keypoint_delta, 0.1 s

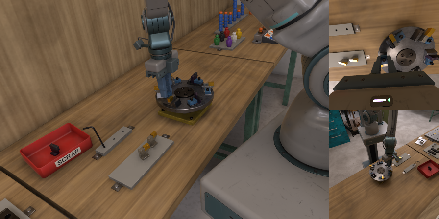R -36 414 728, 2 100 -1, 56 0 83, 17. Base. Camera 525, -5 55 83, 100 10 0

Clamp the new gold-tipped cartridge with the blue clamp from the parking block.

R501503499509500514491500486 B500500500
